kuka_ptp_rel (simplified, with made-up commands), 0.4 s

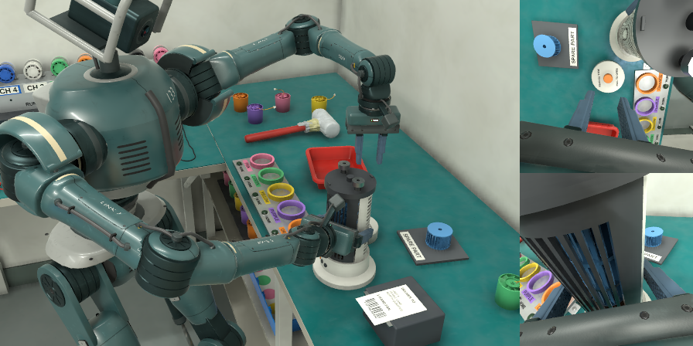R joints 77 3 -108 76 -10 12 -93, 440 235 124, 2 94 -35, 100 -1 0, 94. L joints 118 69 -113 105 -80 90 -23, 427 361 231, 0 0 -100, -84 -55 0, 35. Torso joints 406. Base. Camera 851 -704 871, -48 71 -52, 83 55 -2

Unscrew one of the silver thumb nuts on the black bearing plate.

R: PTP_REL {A1 0.09, A2 0.02, A3 -0.01, A4 0.07, A5 0.03, A6 -0.02, A7 0.05}
R: GRIP(90.2)
L: PTP_REL {A1 0.91, A2 -4.82, A3 5.10, A4 -4.80, A5 3.27, A6 5.58, A7 -40.82}
